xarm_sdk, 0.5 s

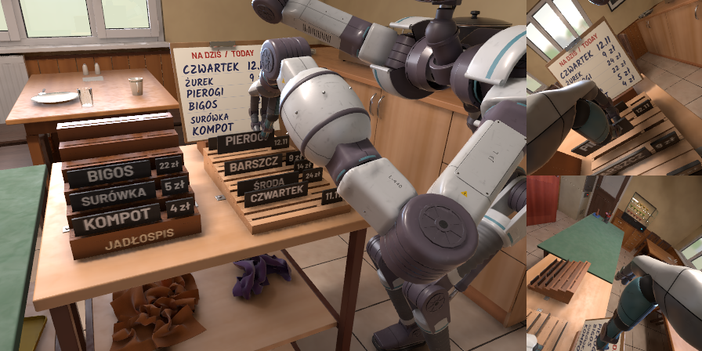R 722 -221 511, 0 0 -100, 100 0 0, 119, tips 21 -14 152, 30 130 154, 6 130 155. L 596 -93 135, 4 -15 -99, -11 98 -15, 0, tips 22 -47 152, 33 -67 154, 9 -67 154. Base. Camera 889 829 454, -28 -86 -42, -95 30 1
right.set_servo_cartesian([722.5, -220.5, 510.7, 180.0, 0.0, 90.0])
right.set_gripper_position(850)
right.move_thumb(21.3, -13.6, 151.9)
right.move_index(30.0, 129.6, 153.6)
right.move_middle(5.7, 130.3, 154.5)
left.set_servo_cartesian([595.9, -92.7, 135.3, -171.3, 1.4, -173.7])
left.set_gripper_position(0)
left.move_thumb(21.5, -47.4, 152.1)
left.move_index(32.8, -67.1, 153.9)
left.move_middle(9.0, -67.1, 153.8)
base.move(0.0, 0.0, 0.0)

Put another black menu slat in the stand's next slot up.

right.set_servo_cartesian([722.6, -220.7, 510.5, 180.0, 0.0, 90.0])
right.move_thumb(21.2, -13.5, 151.9)
left.set_servo_cartesian([658.3, -73.9, 226.1, -171.6, 3.3, -173.5])
left.move_thumb(23.6, -67.4, 144.6)
left.move_index(31.0, -57.1, 149.9)
left.move_middle(8.0, -57.4, 149.1)
